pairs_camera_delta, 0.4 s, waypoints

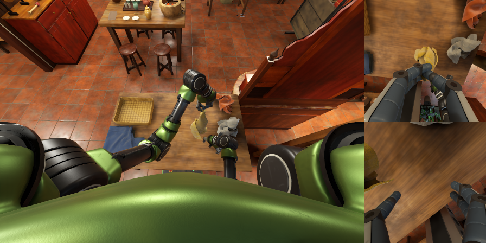R 205 177 870, 5 45 89, 76 56 -33, 100, tips 0 -59 145, 12 58 147, -12 58 147. L 119 -76 694, 0 40 92, 100 0 0, 0, tips 0 1 144, 12 4 144, -12 -7 148. Base. Head 0 66. Camera 1775, 0 -41 -91

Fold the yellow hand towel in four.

R: position x=-1 y=-12 z=-27 rotation rx=+0.0 ry=-0.1 rz=-0.1 grip=-1 thumb thumb_x=+0 thumb_y=+0 thumb_z=+0 index index_x=+0 index_y=+1 index_z=+0 middle middle_x=+0 middle_y=+1 middle_z=+0 | L: position x=+0 y=-12 z=-27 grip=+1 thumb thumb_x=+0 thumb_y=-30 thumb_z=-22 index index_x=+0 index_y=+19 index_z=-13 middle middle_x=+0 middle_y=+31 middle_z=-18 | base forward=+0 left=+0 turn_left=+0.0 | head pan=+0.1 tilt=+0.0
